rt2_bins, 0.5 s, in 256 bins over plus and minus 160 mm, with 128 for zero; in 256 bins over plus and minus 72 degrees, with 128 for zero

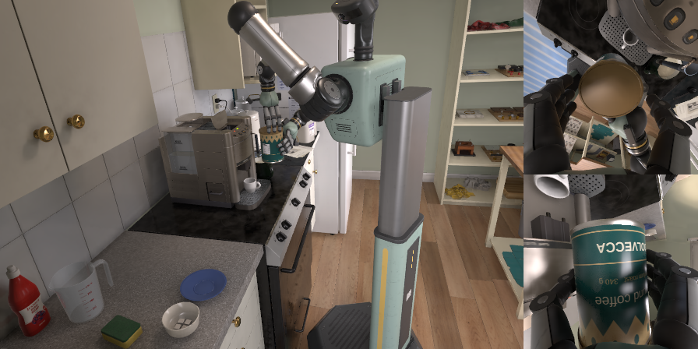R 439 71 261, 11 91 -41, -99 11 0, 92, tips 0 -55 145, 23 54 147, 0 55 146, -23 53 147. L 439 76 360, 1 1 -100, 82 -57 0, 109, tips 0 64 145, 23 -62 147, 0 -62 147, -23 -61 147. Base. Camera -552 1174 790, 64 -65 -41, -74 -67 -9

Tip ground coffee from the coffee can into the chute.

0 128 128 128 128 128 128 99 128 128 128 128 128 128 128 128 128 128 128 128 128 128 130 128 128 128 50 128 124 128 128 131 128 128 132 128 128 131 128 128 128 128
